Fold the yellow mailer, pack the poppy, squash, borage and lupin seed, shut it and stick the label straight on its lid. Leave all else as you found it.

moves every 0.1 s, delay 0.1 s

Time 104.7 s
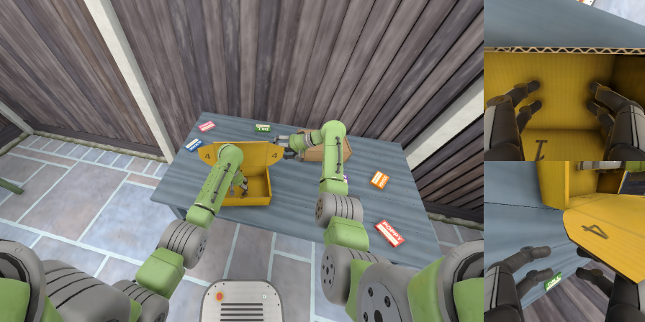C552 R544660390434571526426432498034t519475631i518525631m482524631r482475631e567618299 L494688355501600501400501498075t518546647i518454646m482454647r482546646e468624282 E500552

R500500476494494504500
R499500470494494502500
R497500465495495501500 Li500497502
R489500466
R480501472500499500500i500501500
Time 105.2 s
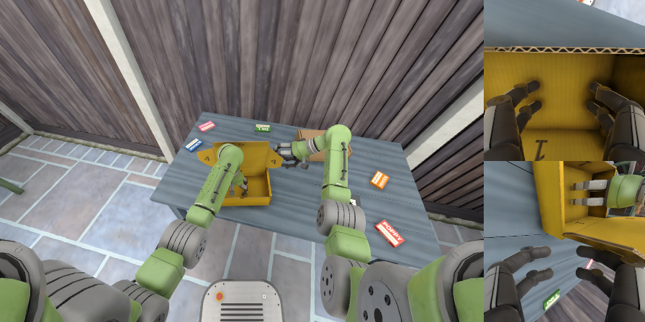C552 R543660375430570514429429498033t519475631i518524631m482524631r482475631e566621291 L493688355500600501400500498075t518546647i518454646m482454647r482546647e467624282 E500552

R470501481503502500500
R464501490505505500500
R461501500506506500500i500502500
R461501510506505500500i500501500m500503501
R469502520505504500500 Li500496501r500495501
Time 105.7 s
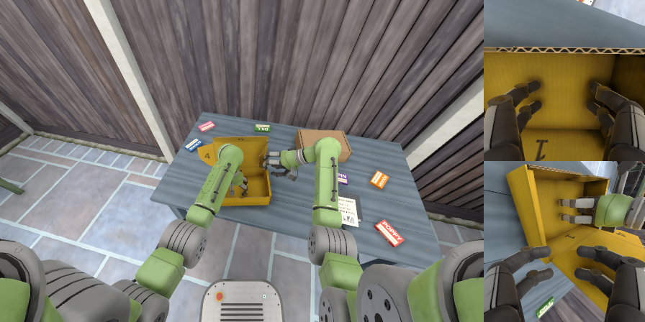C552 R527660369431569523429429498034t519475631i518525630m482523630r482475631e558628280 L493688356500600501400500498075t518546647i518455647m482454647r482546647e467624283 E500552

R478501525504503500500m500503501 Li500496501
R489501519502502500500i500499500m500503501 Li500496501
Rm500503501
Rm500501500
Rm500499500
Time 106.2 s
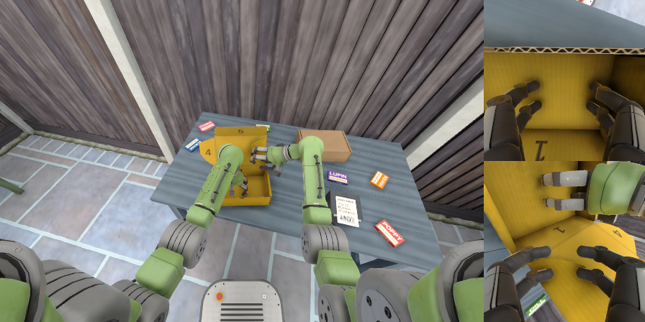C552 R520661376432568528429430498034t519475631i518525630m482526631r482475630e556628283 L493688356500600501400500498075t518546647i518454646m482454647r482545647e468624283 E500552

R499500502
Rr500499501
hold
hold
Rr500500502
hold
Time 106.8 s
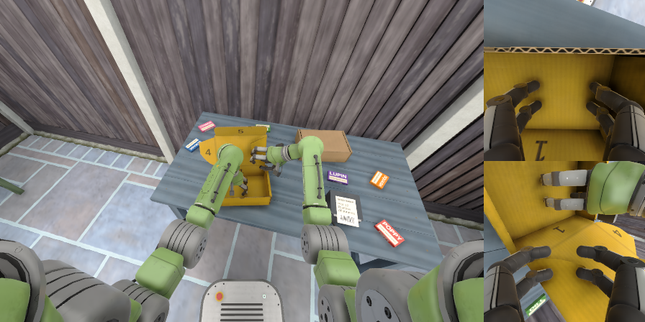C552 R520661376432568529429430498034t519475631i518524630m482525631r482475630e556628283 L493688356500600502400500498075t518546647i518454646m482454647r482545647e468624283 E500552

Li500497502
R501501499
R507501490499499501500
R514501480497497500500e505505488 L499514495r500496501
R525501479496495500500r500499500e508503494 L499500496
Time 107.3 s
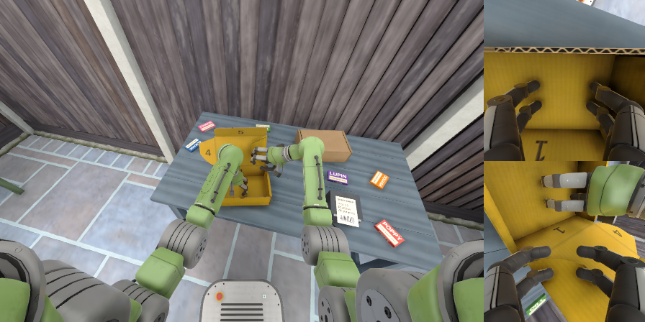C552 R521660374432567528429429498034t519475631i518524630m482525631r482475632e557629280 L494688356501600501400501498075t518546647i518454647m482454647r482545647e468624283 E500552

R533500485495495500500r500500499 L498483497499500501500i500497501
R536499490494495500500 L499466500i500499500r500498501
R532498489494494498500 L499457501500499500500t500497499i500498499m500503498r500498496
R522496477495494491500 L494459499500499499500t500493493i500504499m500508491r500493488
R510496465495495483500 L487464499500499497500t500489488i500509493m500513485r500491484
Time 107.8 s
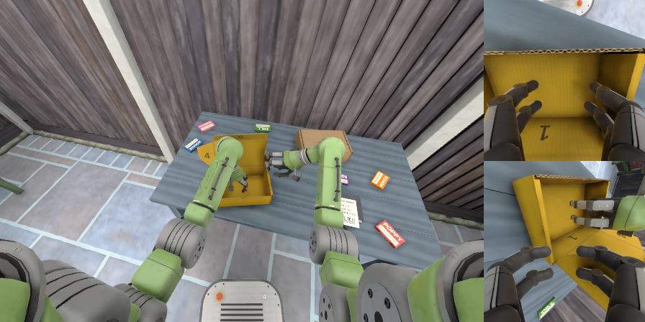C552 R537660365431571515428430498034t519475631i518524630m482525631r482475631e561626280 L493675354500600500400500498077t518544646i518451648m482456646r482540646e467618281 E500552

R496497463494496478500 L479470498500500494500t500488486i500510492m500512486r500491487
R485497469494497476500t500498500i500503500m500503500r500497500 L471475498500500492500t500490490i500511487m500510492r500491493
R473499477495497475500t500493501i500509502m500508502r500492502 L465482499500500490500i500511488m500503497r500497498
R465502485495497475500t500489506i500514509m500514509r500486509 L461487501501499488500i500511491m500504499r500496499
R459505492496498477500t500486513i500514514m500513514r500487514 L459491504503498486500t500498500i500509496m500504500r500497500
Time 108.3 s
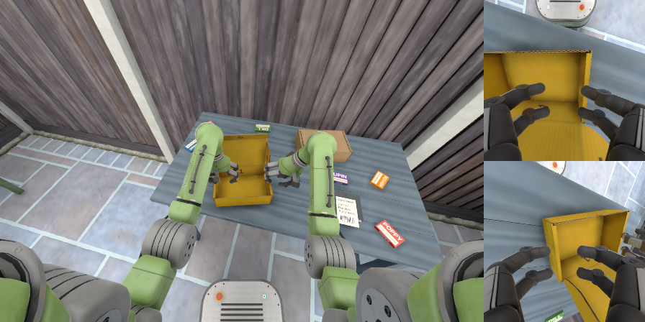C552 R532660350463593505407463498043t519471632i518529632m482529632r482471632e552624274 L480662354514599501401514497044t518529631i518468633m482471631r482528631e459615279 E500552

R459508497496499479500t500486514m500510512r500490512 L459494507505498486500t500497500i500502499
R464515502498499482500i500508508m500508507r500492507 L460498511507497485500t500504503i500501500m500501500r500499500
R471522506499499485500m500505503r500495503 L461501514509496484500t500498499i500508498m500507498r500493498
R481531510499499490500t499497501 L461502516510496484500t500498499i500502500m500501500r500499500
R489536511500500494500t499500500 L462502516510496484500t500495498i500503499m500504499r500497499
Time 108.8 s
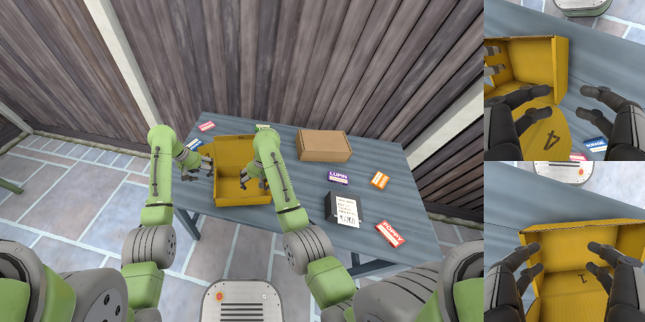C552 R515668351496600500400496497074t519455647i518545646m482545646r482455646e541623280 L460660360540591514409541496035t518528632i518476630m482477630r482523630e448618277 E500552

R496537509 L466503514509496485500t500498500i500498501m500497501r500503501
R499533507501500499500 L472503512508496488500
R501524504 L480501508506497491500
R502517502 L487500505504497494500m500499500
R502514499 L494500502
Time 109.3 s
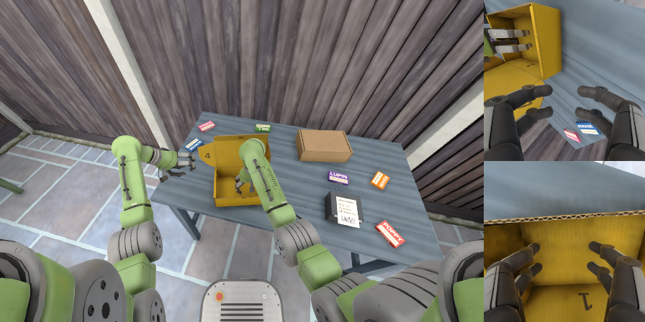C552 R513684355501600499400501497075t518455647i518546647m482546646r482454646e540627283 L446660367558577528420561497033t518525631i518476631m482475631r482525631e440620279 E500552

R501515497
R501515496 L501499499501500500500
R501514497
R502515496
hold
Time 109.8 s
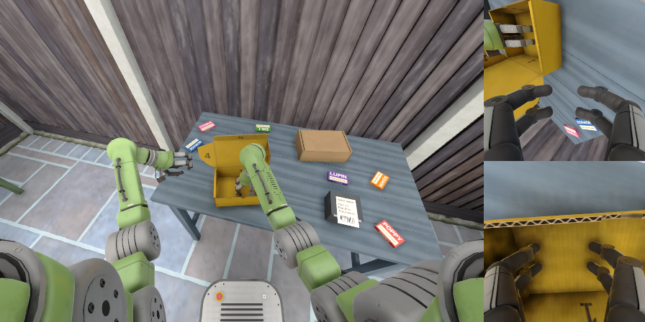C552 R513688356500600501400500497074t518455647i518545646m482545646r482454646e540629284 L445660368559575530422562498033t518525631i518476631m482475631r482525631e439620280 E500552

Rt501500500i500501501r500501501
R502515496m500501501
hold
Rm500502501r500502501
Ri500502502 L502500501
L503500501
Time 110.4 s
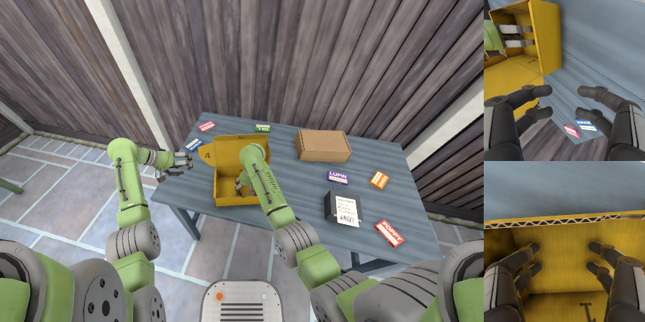C552 R513688356500600501400500497074t519454647i518545646m482545646r482453646e540629284 L445660369558575530421562498033t518525631i518476631m482475631r482525631e439620280 E500552

hold
Rm500503501r500503502
hold
Ri500503502
L500501512501499500500
L499501532502497499500
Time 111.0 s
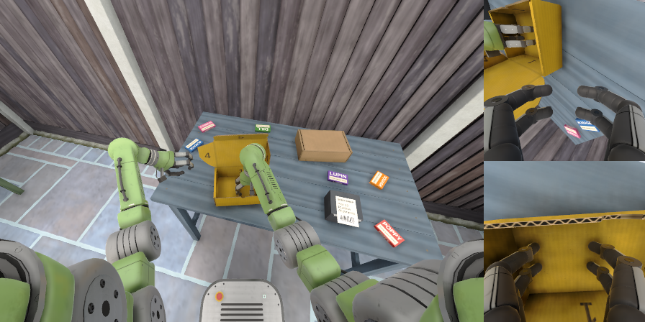C552 R513688356500600501400500497075t519454647i518545646m482545647r482454647e540629284 L445660369558575530421562498033t518525631i518476631m482475631r482525631e439620281 E500552

L501501546504495498500
Rm500503500 L503501549504494498500
L513501538503495498500
L528500523501498498500
L536501509499500498500
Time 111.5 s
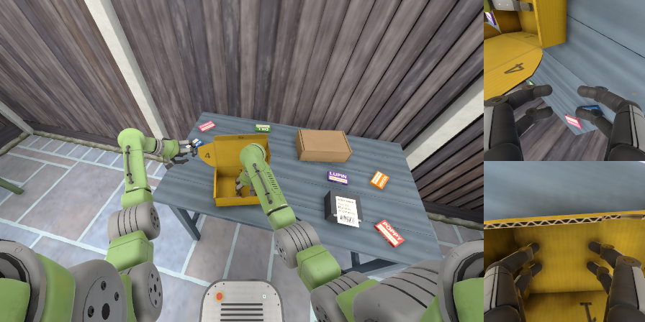C552 R513688356500600501400500497075t519454647i518545647m482545647r482454647e540629283 L449661388559572537424565495033t518525631i518476631m482475631r482525631e439617293 E500552

Rr500503501 L534500502498501498500
Ri500504501 L524500495497502497500
L512500486496504496500
L505500479495506496500
Rm500501500 L502500477494506496500
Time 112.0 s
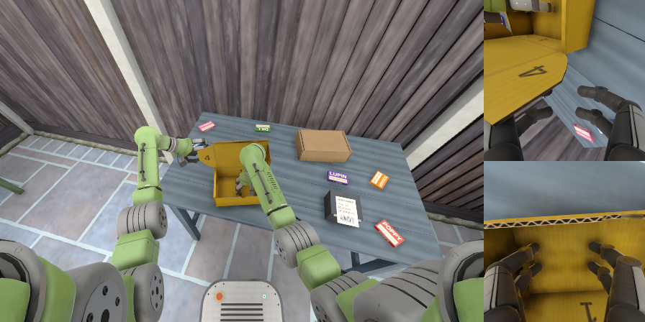C552 R513688356500600501400500497075t519454647i518545646m482547647r482454646e539629283 L461660385564570531427568495033t518525631i518476631m482475631r482525631e441617292 E500552

L503501474494506497500i500499500
L504500467495506498500
Rm500500499 L510500465496504499500
L518500470499502500500
L528501480502499500500i500498500
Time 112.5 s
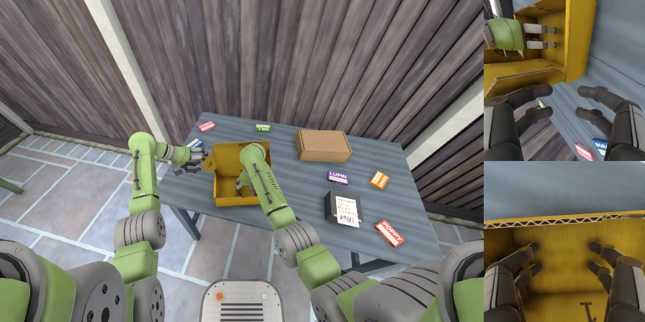C552 R513688356500600501400500497075t519454647i518545646m482547646r482454646e540629283 L464660370568570520429571494033t518525631i518476630m482475631r482525631e444619282 E500552

Ri500504502m500499501 L535501489505496500500
Rm500499501 L538502499506495500500
L539502509506495500500i500499500
Ri500505502m500499500 L534502519505495500500i500501500m500497501
Rr500504502 L524501526504496501500i500501500
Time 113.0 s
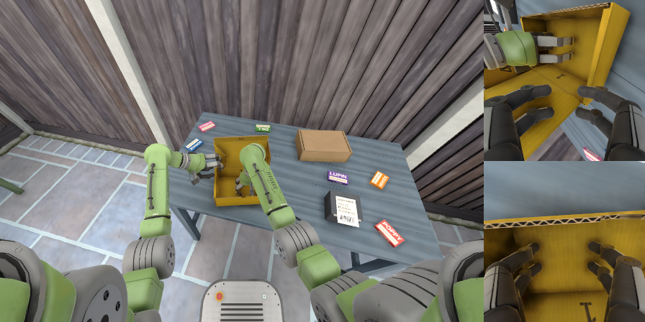C552 R513688356499600501400500497074t519454647i518545646m482546647r482454646e540629284 L481661368567568531430571496034t518525631i518474630m482477630r482525631e451625274 E500552

L514501524503497501500m500497501
L506501514
Rr500503501
Lm500501500
Ri500505501 Lm500501500
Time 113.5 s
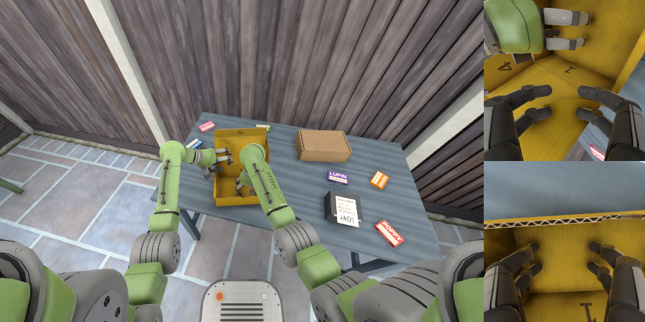C552 R513688356500600501400500497075t519454647i518545647m482546647r482454647e540628284 L486661375565567536429570495033t518525631i518475630m482475631r482525630e452625277 E500552

hold
hold
hold
Lr500499501
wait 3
L497500495499501500500
L492500484498502499500
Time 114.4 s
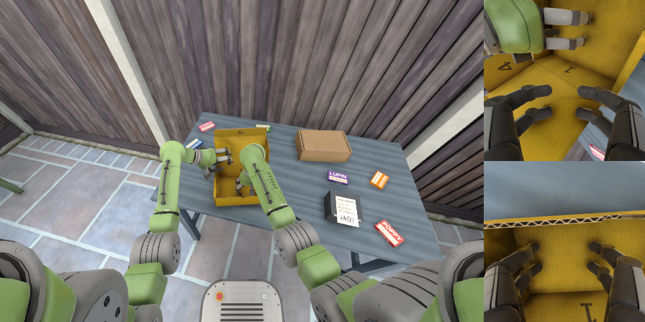C552 R513688356500600501400500497075t519454647i518546646m482546647r482455646e540629284 L486661374565568535429570495033t518525631i518475630m482475631r482525631e452625276 E500552

L482500478496504499500
L472501479495505500500
R501503493 L466500485495505500500r500500499
R502481488498498500500e502502492 L466501490494505500500
R504460485499497500500i500503501e503496490 L469498482493506507500e493495508
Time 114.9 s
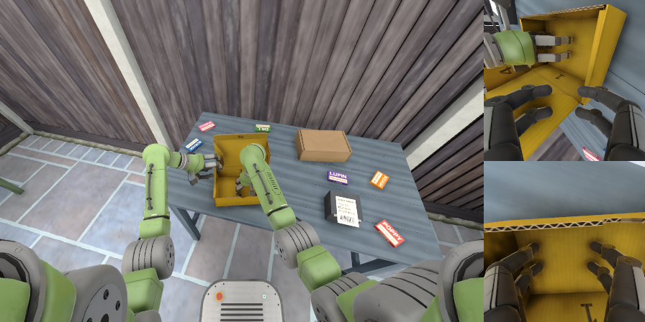C552 R514686353500600499400500496079t519454647i518550647m482546647r482457647e540629281 L473660364568569525430571495033t518525631i518475630m482475631r482524631e448623273 E500552

R506445486i500498500r500499500 L473495462491507521500
R513449483i500496499r500498499 L477492447490507532500t500505500i500495500m500495500r500506500
R524456483500499500500r500497499 L479492444490506536500
R535467485i500497499 L481493452491506535500
R545477486499500500500 L483495462492506532500
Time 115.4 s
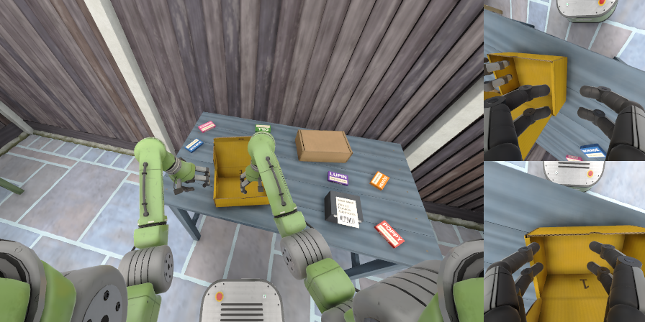C552 R522663346499600501400500493076t519454647i518546647m482546647r482455647e544623276 L460659342528596508404529496042t518529631i518471630m482471631r482529630e452620264 E500552

R551486484499502499500 L487496472494505526500
R553491480499503499500 L491498480496503518500
R550493477500503499500 L494499487497501511500
R545495477500503500500 L497499493
R535497481499503500500
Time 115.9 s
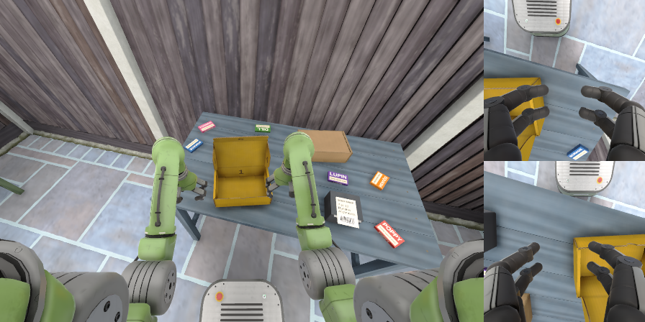C552 R547658336499600501400499498075t519454647i518545647m482546647r482454647e552622263 L455658332500600500400500499043t518530631i518470630m482470631r482530630e454618258 E500552

R524498486499502499500
R513499492
R506500496
hold
hold
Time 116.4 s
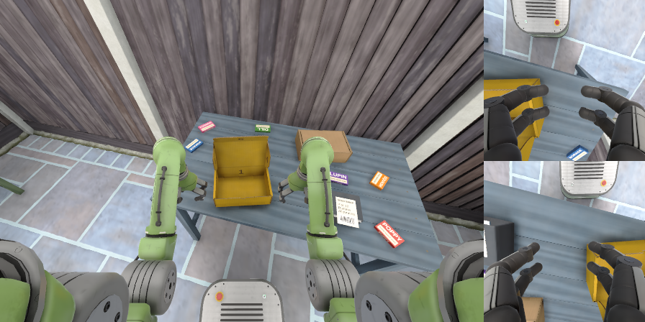C552 R554658332500600500400500499075t519454647i518545647m482546647r482454647e553622260 L455658332500600500400500499043t518530631i518470630m482470631r482530630e455618258 E500552

hold
hold
hold
R500499498 L499499498
L499499497
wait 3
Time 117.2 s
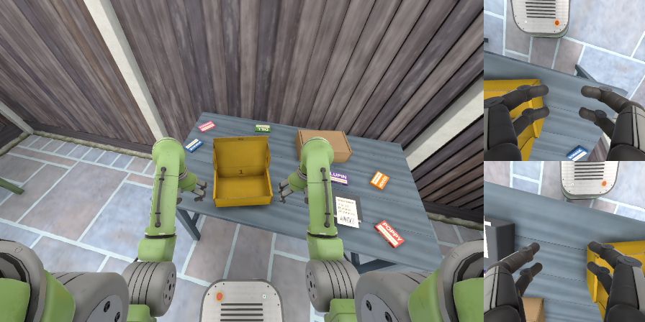C552 R554658332500600500400500499075t519454647i518545647m482546647r482454647e553622260 L454658332500600500400500499043t518530631i518470630m482470631r482530630e454618258 E500552

Lt500501502i500498502m500498502r500501502
Lt500509508i500490509m500490509r500510509
Lt500524515i500474516m500474515r500525516
Lt500534514i500463514m500463514r500537514
Lt500533507i500467507m500467507r500533507
Lm500481501r500519501
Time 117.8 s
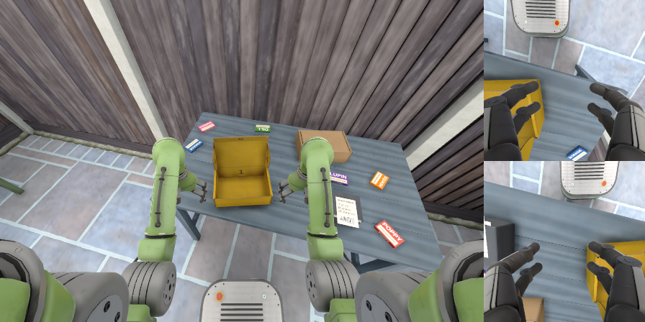C552 R554658332500600500400500499075t519454647i518545647m482546647r482454647e553621260 L454658332500600500400500499103t518559647i518439647m482439647r482561647e454618258 E500552

Lt500510499i500492499m500493499r500508499
hold
Lm500499500r500501500
Rt499499500i500501500m500501500r500499500
Rt499492502i500508502m500507502r500493502
Rt500484502i500518502m500517502r500483502
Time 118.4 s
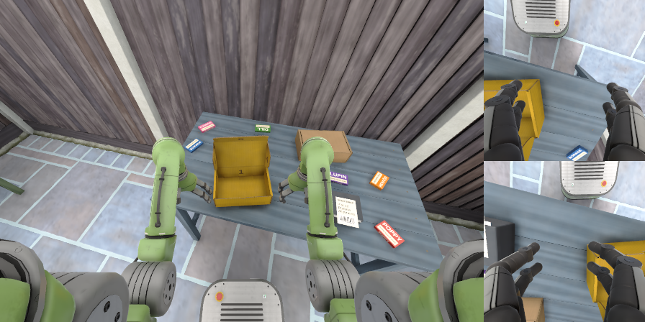C552 R554658332500600500400500499079t518452647i518547647m482547647r482453647e553621260 L454658332500600500400500499126t518574646i518426646m482426647r482574646e454618258 E500552

Rt500478501i500524501m500522501r500478501
Rt500480498i500521498m500521498r500479498
hold
Rt500494498
hold
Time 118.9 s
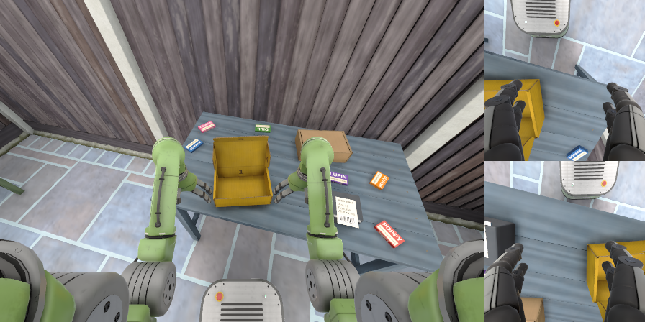C552 R554658332500600500400500499126t518427647i518573647m482573647r482427647e553621260 L454658332500600500400500499126t518574646i518426646m482426647r482574647e454618258 E500552

Rt500499500m500501500
hold
B500498498
B501489490
B502476477
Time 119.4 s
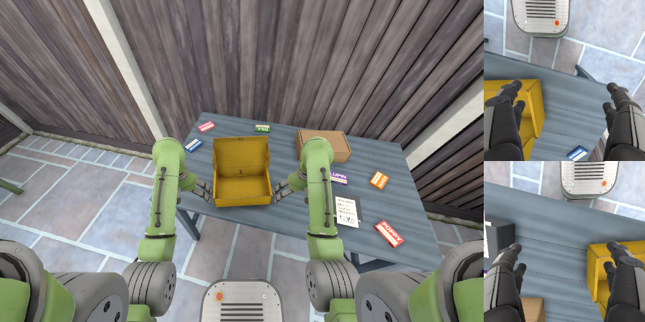C552 R555658332500600500400500499126t518426647i518574646m482574647r482426646e555622260 L455658332501600500400501499126t518574646i518426646m482426647r482574647e456618258 E500552

B503463465
B503452455
B503444448
B503440444
B503441444
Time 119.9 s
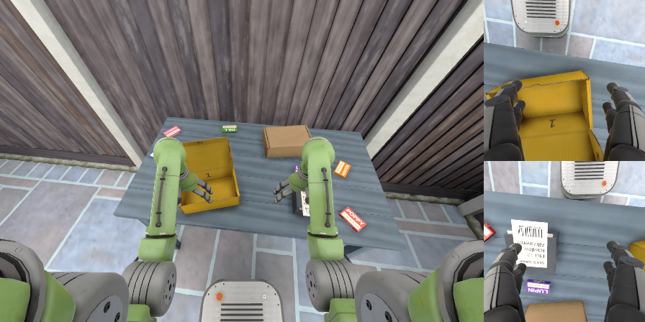C552 R554658332500600500400500499126t518426647i518574646m482574647r482426646e553622259 L455658331500600500400500499126t518574646i518426646m482426647r482574647e454617257 E500552

R498498497 B503445447
L497500498 B503451453
B502461462
B502473473
B501486486
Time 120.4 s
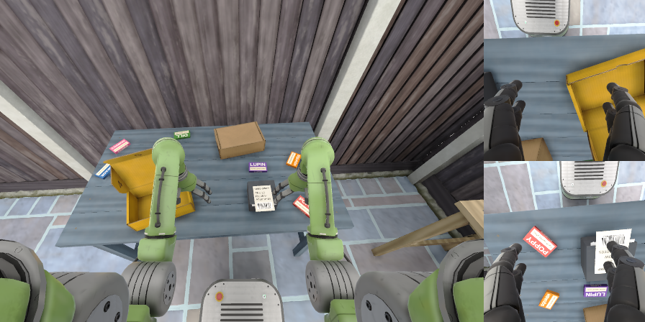C552 R553658332499600500400499499126t518426647i518574646m482574647r482426646e551621259 L453658332500600500400500499126t518574646i518426646m482426647r482574647e452618258 E500552

B505496495
B516499498
B530499496
B541496493
B547495491
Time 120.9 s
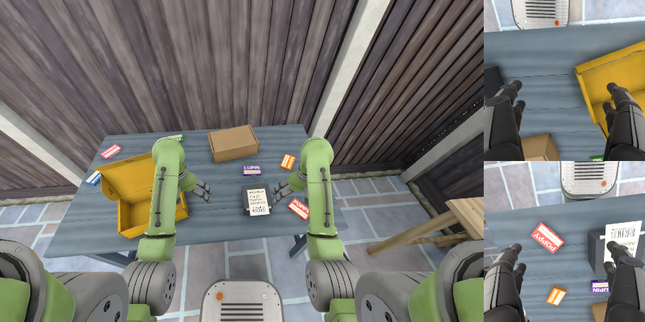C552 R555657333500600501400500499126t518426647i518574646m482574647r482426646e555622262 L455658333501600501400501499126t518574646i518426646m482426647r482574647e456618261 E500552

B548494491
B543496492
B532497494
B518499497
hold
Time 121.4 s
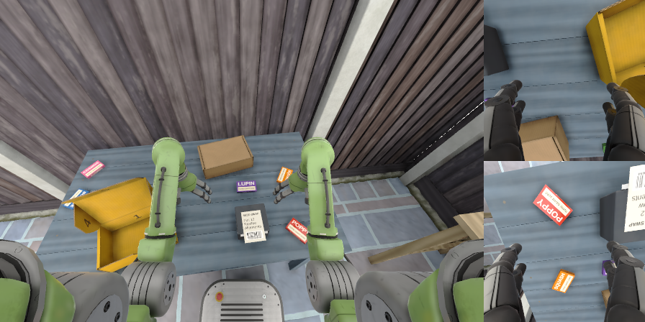C552 R554658330500600499400500499126t518426647i518574646m482574647r482426646e553621256 L454658330500600500400500499126t518574646i518426646m482426647r482574647e454617255 E500552

hold
hold
hold
hold
hold
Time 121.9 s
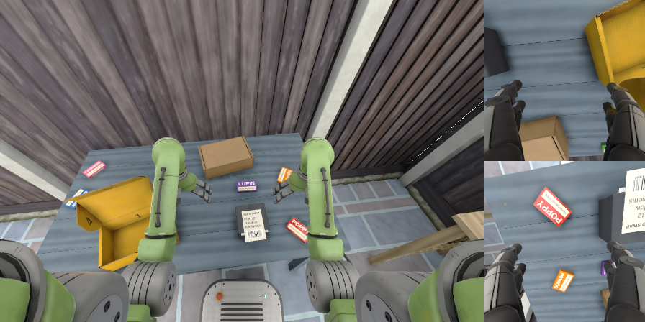C552 R554658332500600500400500499126t518426647i518574646m482574647r482426646e553622260 L454658332500600500400500499126t518574646i518426646m482426647r482574647e454618259 E500552

hold
hold
hold
hold
R501501511500503500500t500503500i500497500m500497500r500503500 L513501507500511500500t500497500i500503500m500503500r500497500
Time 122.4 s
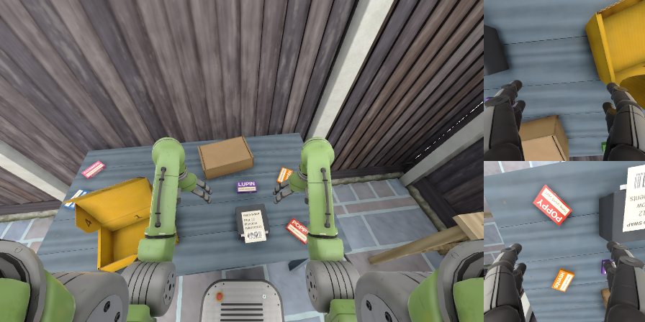C552 R554658332500600500400500499126t518426647i518574646m482574647r482426646e553622260 L454658332500600500400500499126t518574646i518426646m482426647r482574647e454618258 E500552

R501503523500506500500t500509500i500491500m500491500r500509500e500495521 L527503515500521500500t500491500i500509500m500508500r500491500
R502503529500508500500t500512500i500488500m500488500r500512500e501492525 L534503518500527500500t500488500i500512500m500512500r500488500
R502503528500508500500t500511500i500488500m500489500r500512500e501492523 L534503517500527500500t500489500i500512500m500511500r500489500e508500518
R502502527501508500500t500508500i500488500m500489500r500511500 L534502516500527500500t500492500i500512500m500511500r500489500e510497518
R502502526501508500500t500506500i500488500m500489500r500512500e500498514 L534501516501527499500t500494500i500512500m500511500r500489500e511500520
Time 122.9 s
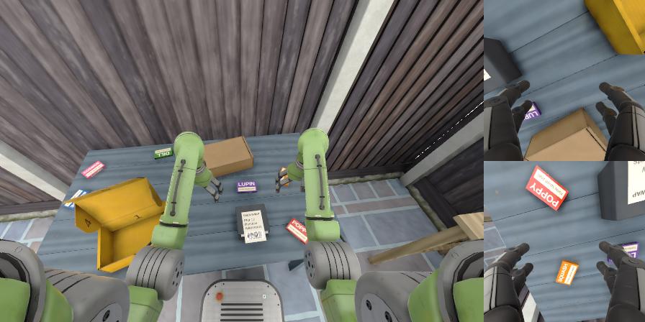C552 R555660345500600499401500512103t518440647i518559647m482560647r482441647e554618271 L470660340500600499409500541102t518560647i518441647m482440647r482560647e458618267 E500552

R502502526501508500500t500505500i500495500m500491500r500505500 L533502516501526499500t500495500i500505500m500509500r500491500
R501502527500508500500t500505500i500495500m500496500r500505500 L533502516501526499500t500495500i500505500m500504500r500496500
R501502528501508500500t500505500i500499500m500501500r500501500 L533502517500527500500t500496500i500501500m500499500r500500499
R502503527501507500500t500502500i500488500m500490500r500512500 L533503517500527500500t500498501i500513500m500510500r500489500
R502502526501507500500t500499500i500499500m500498500r500502500 L533502517501526499500t500501500i500501500m500501500r500498500
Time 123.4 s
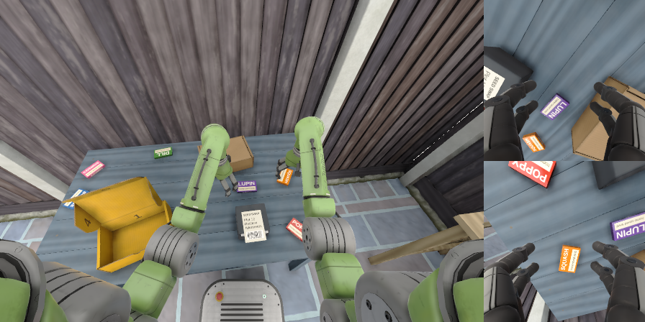C552 R556661359500600499403500526086t518448647i518550647m482551647r482450647e554614284 L487660349499600499439500579086t518553647i518450647m482449647r482551646e465617278 E500552

R501502526501508500500t500501500i500499500m500499500r500501500 L533502516501526499500t500499500i500501500r500498500
R501502526501508499500t500503500i500504500r500496500 L533502516501527499500t500497499i500495500m500497500r500504500
R501502526501508499500 L533502516501526500500
R501501524501507500500 L529502515501524500500
R501501520501506500500 L524502512500520499500
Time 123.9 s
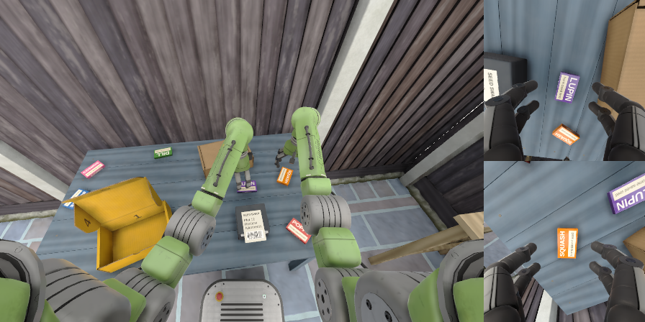C552 R556662373500600499408501539084t518450647i518550647m482550647r482451647e554610297 L504662358499600500481500598084t518550646i518450647m482450647r482550647e474616289 E500552

R500501514501504500500 L518501508500514499500
R499500508501502500500 L511499505501509499500
R499499503501501500500 L505499501501505500500
hold
hold
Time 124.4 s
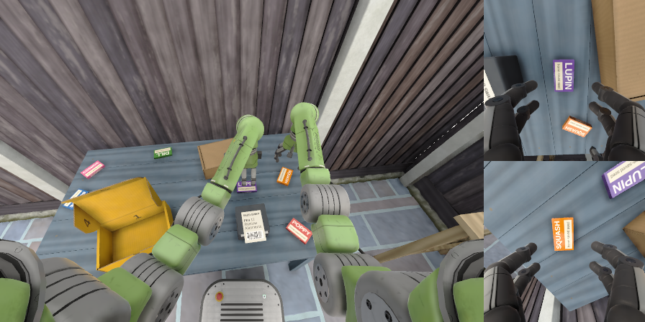C552 R557663378500600500410500543084t518450647i518550647m482550647r482450647e554608301 L510662361500600500497500600084t518550646i518450647m482450647r482550647e477615292 E500552

hold
hold
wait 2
L498499500
hold
L499499499
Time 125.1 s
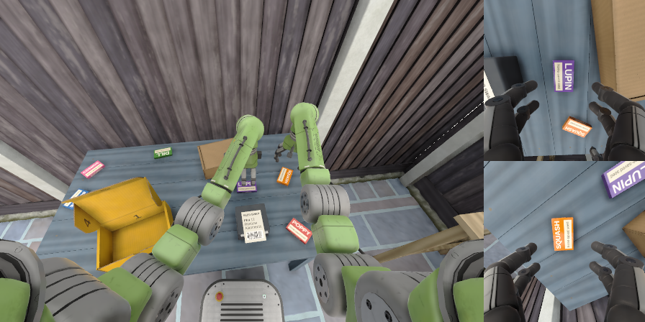C552 R557663378500600500410500543084t518450647i518550647m482550647r482450647e554608301 L509662361500600500496500600084t518550646i518450647m482450647r482550647e477615292 E500552

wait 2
R500516496t500501500i500499500m500499500r500501500 L498517499500499499500t500499500i500501500m500501500r500499500
R500534493500499500500 L498534499500498499500
R500544491 L497544498500498500500
R500541494500498500500t500502500i500498500m500498500r500502500 L498540499501498500500t500498500i500502500m500502500r500498500
R500534495t500502500i500496500m500497500r500504500 L498534499i500504500m500503500r500496500
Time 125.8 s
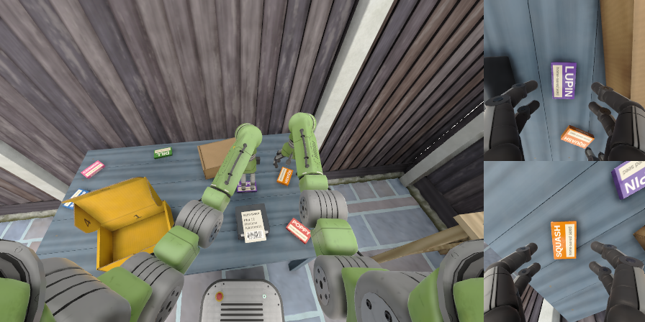C552 R557676376500600500409500542082t518451647i518549647m482549647r482451647e555615298 L509676361500600499494501600082t518549646i518451647m482451647r482549647e476621291 E500552

R500525497t500506500i500491500m500491500r500509500 L499525499t500494500i500509500m500509500r500491500
R500518498t500503500i500497500m500497500r500503500 L499519499t500497500i500503500m500503500r500497500
R500515499i500496500m500496500r500504500 L499515498i500504500m500504500r500496500
R499509499t500498500 L499509498t500502500r500498500
Rt500504500i500492500m500493500r500508500 L500503499t500496500i500508500m500507500r500492500
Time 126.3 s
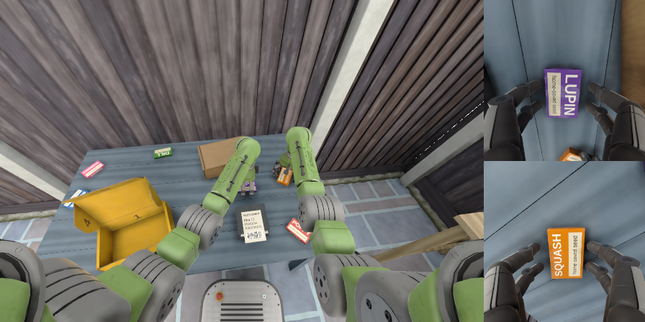C552 R557688375500600499409500541072t518455647i518543647m482543647r482457647e555618298 L508688361500600500493500600072t518545646i518457647m482456647r482543647e476624291 E500552

Rt500510500i500488500m500488500r500512500 Lt500490500i500512500m500512500r500488500
Rt500511500i500488500r500512500 Lt500488500i500512500r500488500
Rt500512500i500495500m500488500r500506500 Lt500488500i500506500m500512500r500494500
Rt500501499m500499499r500502499 Lt500497500i500501499m500502499r500499499
Rt500503499i500493499m500494499r500507499 Lt500498499i500507498m500507498r500493498
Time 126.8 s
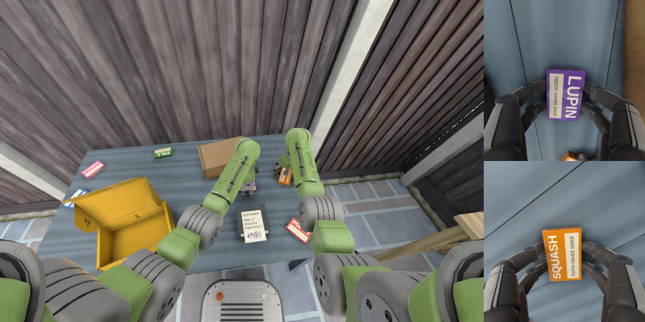C552 R557688376500600500409500541053t518465647i518534647m482535647r482466647e555618299 L509688361500600500493500600052t518535647i518466647m482465647r482534647e476624291 E500552

Rt500506498i500486497m500488497r500513497 Lt500495498i500513497m500512497r500487497
Rt500509498i500484496m500485497r500515497 Lt500492498i500516497m500515497r500485497
R500495498r500515497 L499495499i500514498
R499472498i500487497e500497499 L500474499r500485497
R499447498 L499451498500499500500
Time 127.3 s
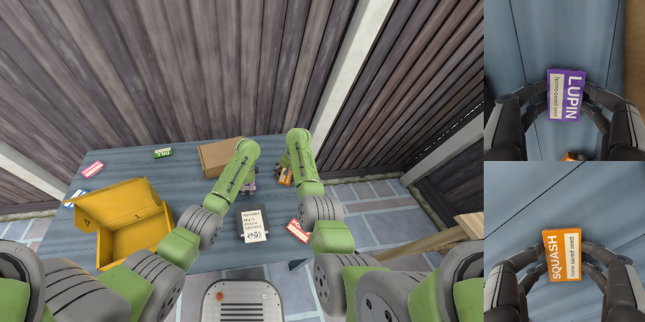C552 R557687375500600499409500541051t518465646i518532646m482533646r482467646e555618297 L508687361500600500493500600050t518535646i518468646m482467646r482533646e476623290 E500552

R498438491501498500500 L495441496500496500500
R498446479500495500500e500492496 L487448492500492500500e496488500
R497459465500490500500 L477459488500483500500
R495471454500487500500 L467470482499475500500
R494483441499484500500 L455482476499466500500
